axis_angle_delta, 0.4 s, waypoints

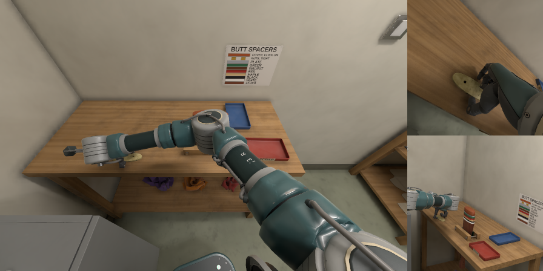R 576 177 823, 1 2 -100, 97 -24 0, 32, tips 15 15 108, 16 80 109, 6 44 74, -10 40 66, -21 39 60. Base. Head -18 48. Camera 138 -16 1368, 63 -21 -75, -30 -95 1

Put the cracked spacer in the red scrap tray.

position: 0.0 -0.1 -0.8; rotation: -0.29 -0.90 -0.33 0.1; gripper: 3.2; thumb: 0.0 0.0 -0.1; index: -0.1 0.0 0.0; middle: 0.0 0.0 0.0; ring: 0.0 0.0 0.0; little: 0.0 0.0 0.0
base: 0.0 0.0 0.0
head: 0.1 0.0
